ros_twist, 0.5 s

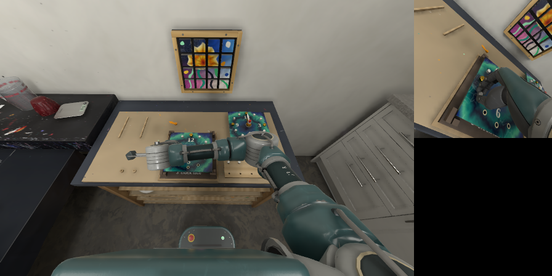R 431 163 871, 0 0 -100, 100 0 0, 5, tips 16 35 125, 24 54 125, 7 56 126, -10 43 56, -22 41 51. Base. Head 0 54. Camera 127 -1 1441, 59 0 -81, 0 -100 0

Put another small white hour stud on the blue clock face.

twist: {linear: {x: 0.000, y: 0.000, z: 0.000}, angular: {x: 0.00, y: 0.00, z: 0.00}}
gripper: {position: 0.021}
thumb: {thumb_x: 0.000, thumb_y: -0.024, thumb_z: 0.001}
index: {index_x: 0.001, index_y: 0.025, index_z: 0.001}
middle: {middle_x: 0.000, middle_y: 0.024, middle_z: 0.000}
ring: {ring_x: 0.000, ring_y: -0.003, ring_z: 0.003}
little: {little_x: 0.000, little_y: 0.000, little_z: 0.000}
cmd_vel: {linear: {x: 0.000, y: 0.000}, angular: {z: 0.000}}
head: {pan: 0.00, tilt: 0.00}
